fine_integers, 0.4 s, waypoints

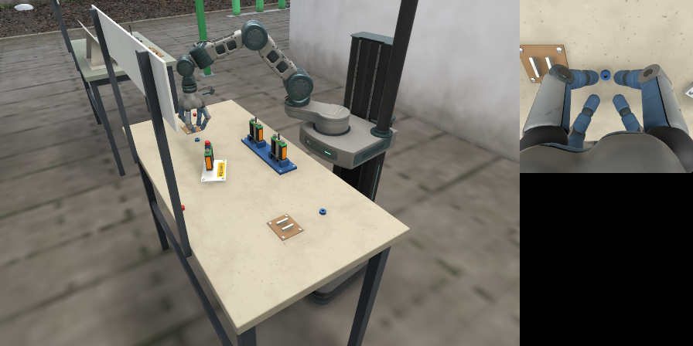R 505 -379 74, -1 1 -100, 78 63 0, 39, tips 0 -29 158, 29 0 158, 0 29 158, -29 0 158. Base. Camera 1042 829 732, -48 -66 -58, -80 60 -2
50453,-37933,7433,-13469,-28259,-92,3880,0,-2899,15763,2870,0,15753,0,2880,15770,-2875,0,15754,0,0,0

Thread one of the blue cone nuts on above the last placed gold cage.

50751,-38070,1686,-13528,-28340,-28,3851,0,-2910,15789,2881,0,15749,0,2844,15761,-2882,0,15749,4,1,0
